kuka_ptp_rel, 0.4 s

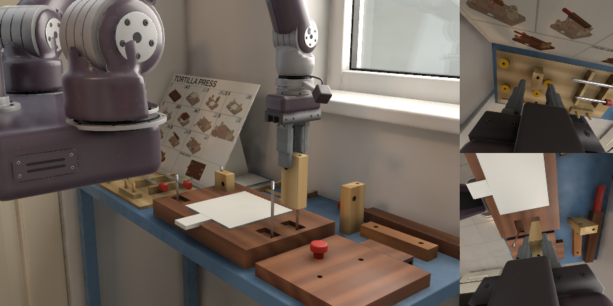R joints -8 33 11 110 0 26 -82, 425 -136 168, -1 0 -100, 100 0 -1, 24. L joints 41 51 17 80 -1 32 -39, 407 488 91, -1 1 -100, 2 -100 -1, 43. Torso joints 755. Base. Camera -213 -820 409, 57 79 -24, 81 -59 -1

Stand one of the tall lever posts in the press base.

R: PTP_REL {A1 -0.09, A2 3.94, A3 2.10, A4 -1.64, A5 0.00, A6 -4.43, A7 0.09}
R: GRIP(0.0)
L: PTP_REL {A1 0.04, A2 -0.06, A3 0.03, A4 0.07, A5 0.03, A6 -0.06, A7 -0.06}
